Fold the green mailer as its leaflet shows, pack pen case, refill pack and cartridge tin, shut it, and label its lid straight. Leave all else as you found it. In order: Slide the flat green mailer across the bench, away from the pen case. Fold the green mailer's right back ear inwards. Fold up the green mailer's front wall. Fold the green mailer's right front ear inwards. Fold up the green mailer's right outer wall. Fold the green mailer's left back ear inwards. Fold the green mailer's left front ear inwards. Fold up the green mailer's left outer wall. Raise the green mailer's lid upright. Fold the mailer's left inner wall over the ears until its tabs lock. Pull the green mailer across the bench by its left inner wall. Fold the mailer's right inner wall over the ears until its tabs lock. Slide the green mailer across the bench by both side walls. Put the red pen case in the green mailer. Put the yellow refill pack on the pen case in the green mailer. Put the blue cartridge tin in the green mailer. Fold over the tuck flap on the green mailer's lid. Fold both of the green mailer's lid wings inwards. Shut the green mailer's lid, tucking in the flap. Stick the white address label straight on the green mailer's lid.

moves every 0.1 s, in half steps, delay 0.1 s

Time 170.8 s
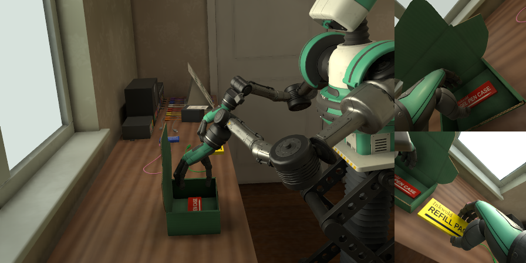C517 R509613587500600500400500498049t515513624i521577625m504577625r488578622l473574609e598588640 L492623523499600493600501500062t515492624i522415626m504415626r488414621l473413609e549580449

R462514395 L528478376
R464514391 L528482374504500498500e568468391
R466514391 L530484376504500498500e578458395
R466514393498502502500 L530482376504500498500e586450405
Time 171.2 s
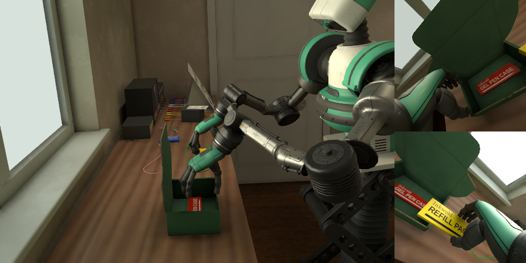C517 R500617561501600501400501499049t515513624i521577625m504577625r488578622l473574609e579599621 L498618493499600496600501500062t515492624i522415626m504415626r488414621l473413609e566573419

R464516393 L528482378e591444413
R464520395498502500500 L528482378504500498500
R466530399 L528482378
R469546409 L526482386504500500500
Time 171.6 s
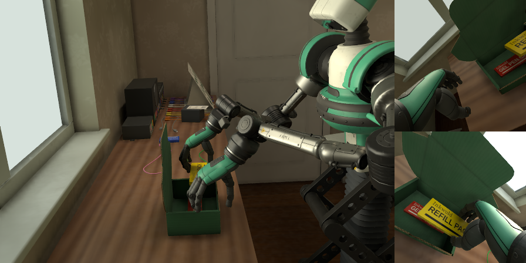C517 R493621541501600500400501500049t515513624i521577625m504577625r488578622l473574609e569602606 L504614469500600499600500499062t515492624i522415626m504415626r488414621l473413609e581563406

R479574440 L517488430
R490592474
R496574496
R500544504498502500500
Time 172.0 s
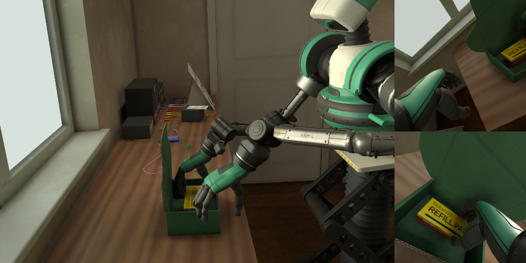C517 R490637529500600501400500500049t516513624i521577625m504577625r488578622l473574609e567604595 L507612457500600500600500499062t515492624i522415626m504415626r488414621l473413609e595553400

R500526504
R502522500
hold
R500504502
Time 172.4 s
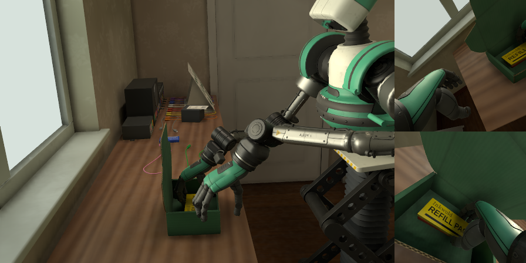C517 R490642530500600500400500500049t515513624i521577625m504577625r488578622l473574609e569606595 L507612457500600500600500499062t515492624i522415626m504415626r488414621l473413609e595553400

hold
hold
Rt499514498i500493499m500495499 L517482460500498500500
Rt500505500i500498500m500498500r500499500 L531466426500496500500
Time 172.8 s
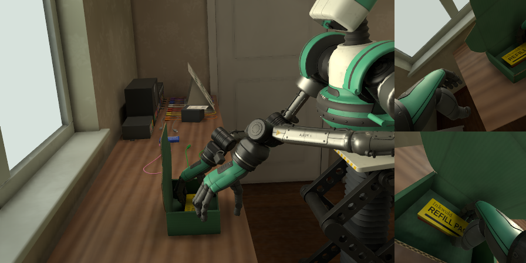C517 R490642530500600500400500500049t516513624i521577625m504577625r488578622l473574609e570606595 L507612457500600500600500499062t515492624i522415626m504415626r488414621l473413609e595553400

Rt500499500i500501500m500501500r500501500l500501500 L525474444500496500500
R502494502t500499500i500502500m500502500r500502500l500502500 L510490482
R500456502t500499500i500502500m500502500r500503500l500503500
R500414508t500498500i500502500m500502500r500503500l500503500 L498500500
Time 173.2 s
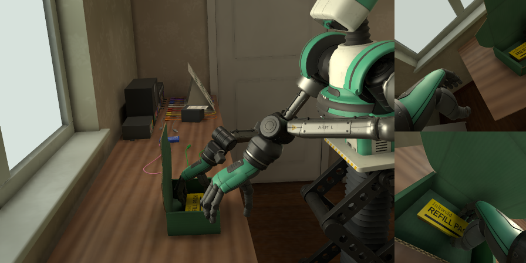C517 R490641530500600500400500500053t516511624i521579625m504579625r488579622l473575609e570606595 L511608447500600500600500502062t515492624i522415626m504415626r488414621l473413609e605545398

R507406534t500495500i500505500m500506500r500507500l500507500e484482528
R517424564502498500500t500492500i500510500m500510500r500511500l500516499
R521448586
R522470600500498500500
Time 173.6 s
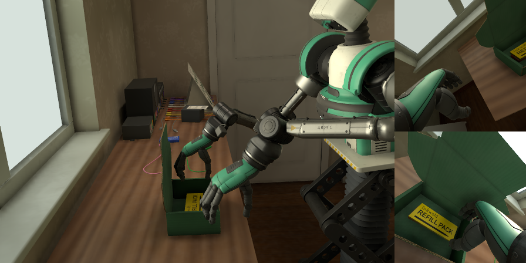C517 R492623539499600500400499500067t516505625i521587625m504587625r488588622l473589609e567603601 L511608447500600500600500502062t515492624i522415626m504415626r488414621l473413609e605545398

R522482606t499499500
R522486598500498500500
R515490560
R506496520
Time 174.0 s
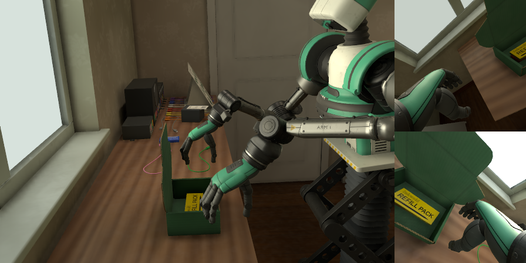C517 R497619561499600500400499499072t515503625i521590625m504590625r488591622l473592608e577600618 L511608447500600500600500502062t515492624i522415626m504415626r488414621l473413609e605545398

hold
hold
hold
B500497500
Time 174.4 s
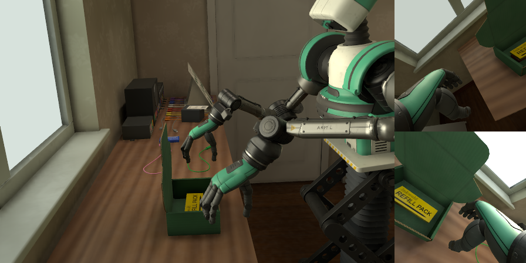C517 R497619561500600500400500499072t515503625i521590625m504590625r488591622l473592608e578600620 L511608447500600500600500502062t515492624i522415626m504415626r488414621l473413609e605545398

B500491500
B500484500
B500477500
B500471500
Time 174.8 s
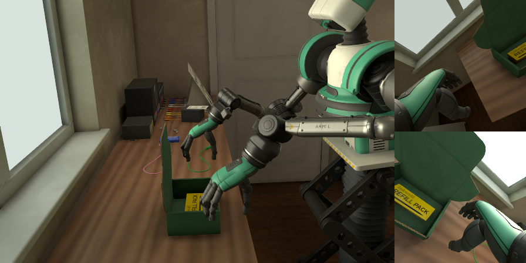C517 R497619566500600500400500499072t515503625i521590625m504590625r488591622l473592608e578600623 L511608451500600500600500502062t515492624i522415626m504415626r488414621l473413609e604545402

B500465500
B500460500
B500455500
B500451499
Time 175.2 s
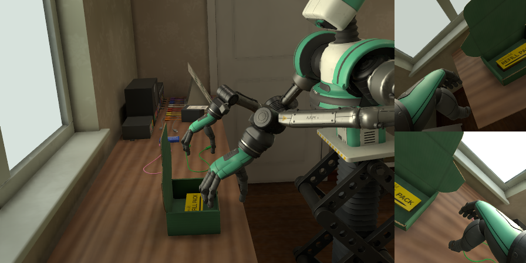C517 R497619582500600500400500499072t515503625i521590625m504590625r488591622l473592608e578600638 L511608467500600500600500502062t515492624i522415626m504415626r488414621l473413609e604545416

B500447499
B500444500
B500441500
B500438500
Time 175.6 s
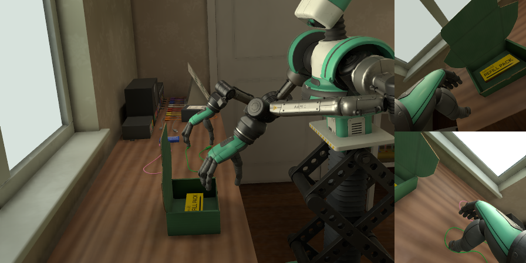C517 R496619606500600500400500499072t515503625i521590625m504590625r488591622l473592608e578600661 L510608491500600500600500501062t515492624i522415626m504415626r488414621l473413609e604545439

B500437500
B500437500
B500437499
B500437499
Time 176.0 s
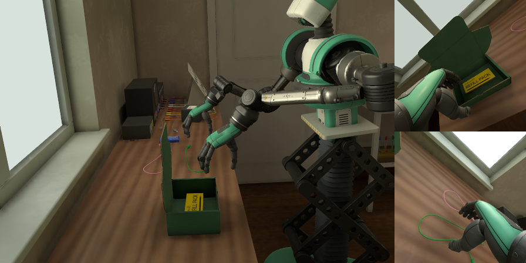C517 R496619634500600500400500499072t515503625i521590625m504590625r488591622l473592608e577600688 L510608519500600500600500501062t515492624i522415626m504415626r488414621l473413609e603545467

B500438500
B500440500
B500443500
B500447499
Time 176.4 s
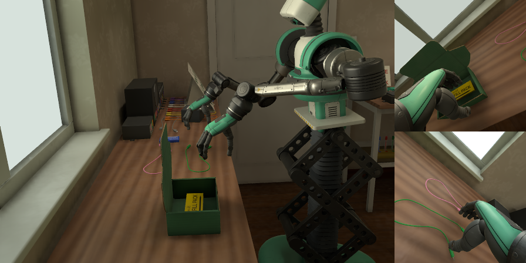C517 R496619661500600500400500499072t515503625i521590625m504590625r488591622l473592608e577600716 L510608547500600500600500501062t515492624i522415626m504415626r488414621l473413609e603545494

B500451499
B501455500
B501459500
B500465500
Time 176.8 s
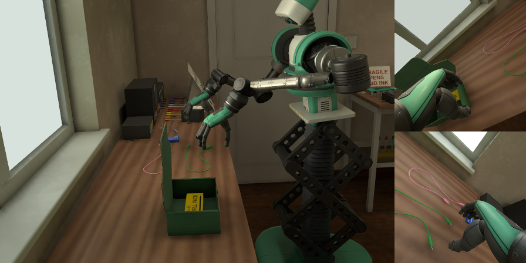C517 R495619682500600500400500499072t515503625i521590625m504590625r488591622l473592608e577600738 L509608568500600500600500501062t515492624i522415626m504415626r488414621l473413609e602545516

B499471500
B500477500
B500484500
B500491500
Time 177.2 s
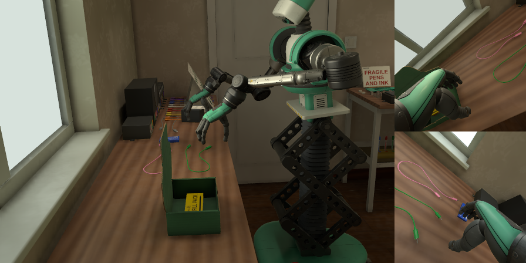C517 R495619695499600500400499499072t515503625i521590625m504590625r488591622l473592608e577600751 L509607580500600500600500501062t515492624i522415626m504415626r488414621l473413609e602545529

hold
hold
hold
hold
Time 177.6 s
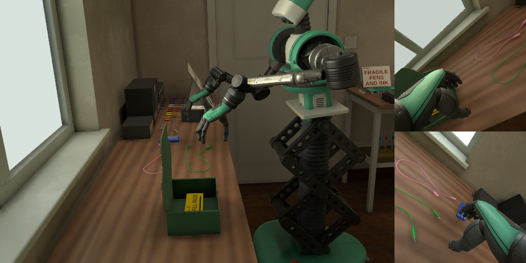C517 R495619696500600500400500499072t515503625i521590625m504590625r488591622l473592608e577600753 L509608581500600500600500501062t515492624i522415626m504415626r488414621l473413609e602545532

hold
hold
hold
hold
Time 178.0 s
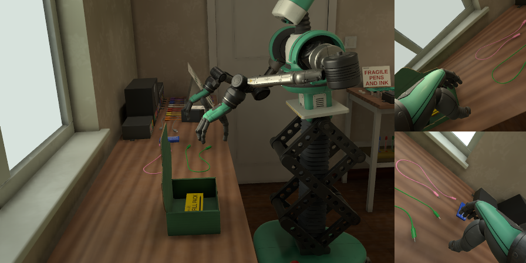C517 R495619696500600500400500499072t515503625i521590625m504590625r488591622l473592608e577600753 L509608581500600500600500501062t515492624i522415626m504415626r488414621l473413609e602545532

R482512506508476508500t500497500i500504500m500504500r500503500l499503499
R462524514514454518500t500491500i500510500m500510500r500509500l499507497
R456528519516444520500l499507497
R456528519516444520500
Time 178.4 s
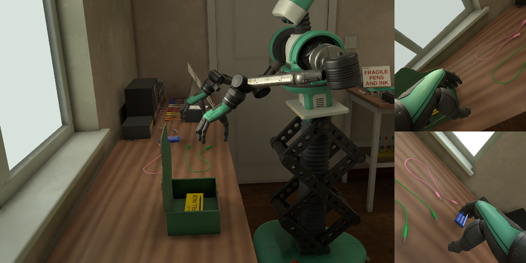C517 R490622698491599506403493477085t515497625i521597625m504596626r488597622l472597606e577598756 L509608581500600500600500501062t515492624i522415626m504415626r488414621l473413609e602545532

R456528517516444522500l500502499
R454528517516444522500
R456530519516442522500
R456530519516442522500
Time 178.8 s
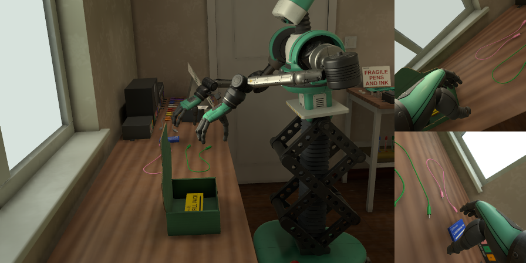C517 R479629702473596511423485438091t515494625i521600625m504600625r488600622l472600605e577592763 L509608581500600500600500501062t515492624i522415626m504415626r488414621l473413609e602545532

R456530519516444522500
R454528521516444522500
R454528523516444522500
R454528523516446522500
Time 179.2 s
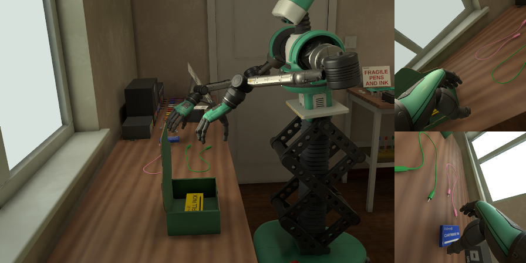C517 R469635706455589507459486410091t515494625i521600625m504600625r488600622l472600605e573586765 L509608581500600500600500501062t515492624i522415626m504415626r488414621l473413609e602545532

R454530521516444522500
R458526518514446520500
R474514510510466514500
hold
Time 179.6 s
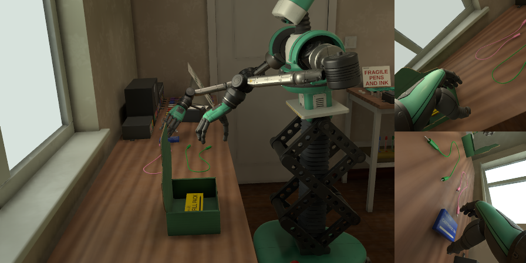C517 R459641710442581495498493400091t515494625i521600625m504600625r488600622l472600605e565587759 L509608581500600500600500501062t515492624i522415626m504415626r488414621l473413609e602545532

hold
hold
hold
R500514500500498500500t500502500i500496500m500497500r500498500l500498501
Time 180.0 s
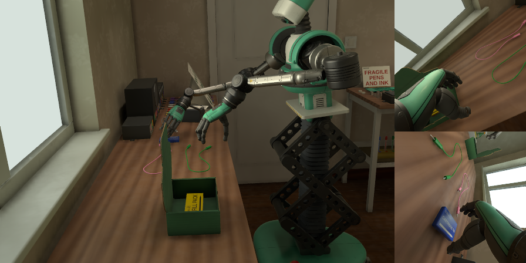C517 R459641710441581495500494400091t515494625i521600625m504600625r488600622l472600605e563587757 L509608581500600500600500501062t515492624i522415626m504415626r488414621l473413609e602545532

R498526498t500508500i500491500m500492500r500493500l500493503
R498528496500498500500t500511500i500488500m500488500r500489500l501490504
R500524498500496500500t500510500i500488500m500488500r500489500l501491503
R500516498t500510500i500488500m500488500r500489500l500491502
